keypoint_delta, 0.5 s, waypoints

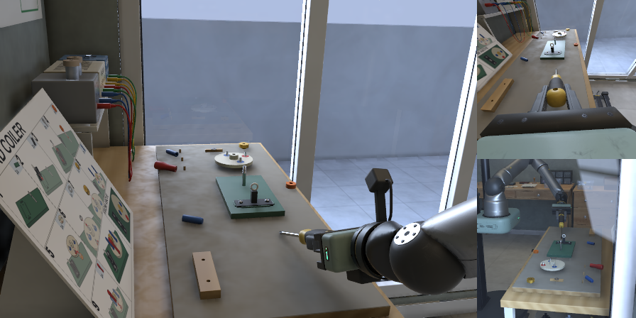R 144 343 629, -30 40 87, 94 -1 33, 32. Base. Camera 429, 1 32 95, 100 -3 0

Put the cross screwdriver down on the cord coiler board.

R504539490504502502496502498
